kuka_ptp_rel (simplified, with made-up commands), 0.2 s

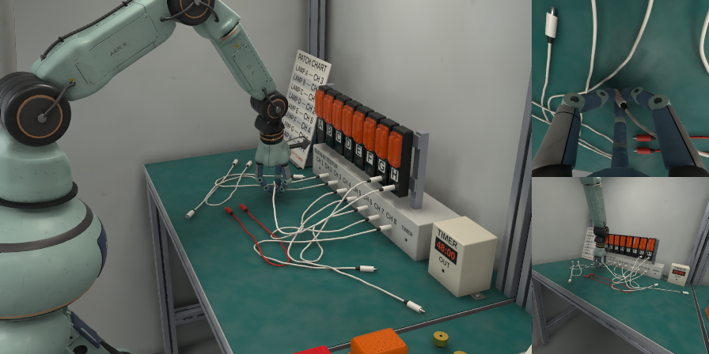R joints -16 50 90 10 25 132, 540 195 33, 12 15 -98, -56 -80 -19, 10, tips 0 -17 145, 11 4 146, -10 5 146. Torso joints 280. Base. Camera 23 -1136 681, 32 86 -40, 94 -35 -2

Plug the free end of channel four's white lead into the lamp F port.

PTP_REL {A1 0.62, A2 -6.58, A3 5.93, A4 -1.72, A5 -3.24, A6 3.40}
GRIP(0.0)
SET_thumb({thumb_x 0.0, thumb_y 1.7, thumb_z -0.6})
SET_index({index_x -2.4, index_y -0.3, index_z -1.1})
SET_middle({middle_x 1.9, middle_y -1.4, middle_z -1.5})
